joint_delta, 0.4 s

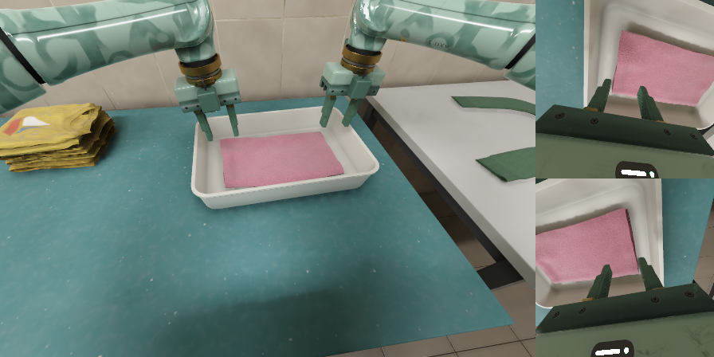R joints 122 38 -99 77 139 -108 71, 636 -235 116, 1 10 -100, 3 -100 -10, 47. L joints 121 10 -97 66 139 -105 89, 630 31 117, 1 -10 -100, 3 -99 10, 47. Torso joints 152. Base. Head -9 49. Camera 235 -12 398, 65 -10 -75, -15 -99 0

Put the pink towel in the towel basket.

R560540497585523475558518 L560551499601529481558518
